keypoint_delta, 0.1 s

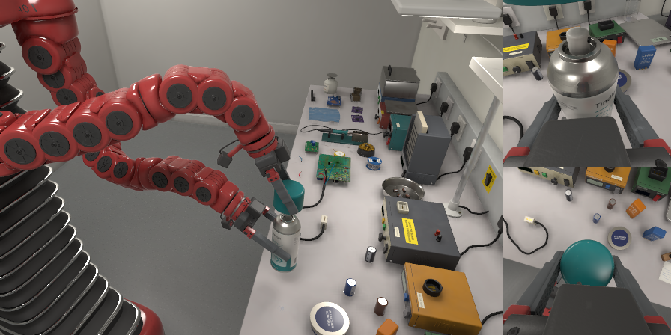R 85 474 595, 45 89 -1, -3 0 -100, 66. L 92 612 589, 81 46 -36, -41 0 -91, 66. Camera 1601, 0 55 83, 100 0 0

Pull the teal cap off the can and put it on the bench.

R494510478500501485498501512 L504509515507499512496500487
